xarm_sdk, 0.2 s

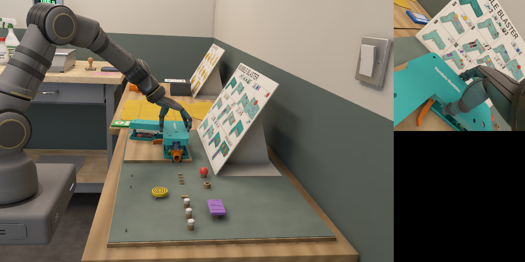R 458 322 83, 6 0 -100, 100 2 6, 71, tips 14 0 105, 20 84 106, 5 83 105. Base. Camera 402 -820 442, 11 95 -30, 99 -10 5
arm.set_servo_cartesian([458.4, 321.6, 82.9, 176.3, 0.3, 91.1])
arm.set_gripper_position(750)
arm.move_thumb(13.7, -0.3, 104.5)
arm.move_index(19.7, 84.2, 105.9)
arm.move_middle(5.0, 82.6, 105.4)
base.move(0.0, 0.0, 0.0)

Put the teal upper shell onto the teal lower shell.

arm.set_servo_cartesian([458.4, 327.7, 70.4, 176.2, 0.0, 91.2])
arm.set_gripper_position(592)
arm.move_thumb(14.8, 26.5, 103.3)
arm.move_index(19.5, 73.1, 107.9)
arm.move_middle(5.5, 66.8, 104.3)
base.move(0.0, -0.1, 0.0)
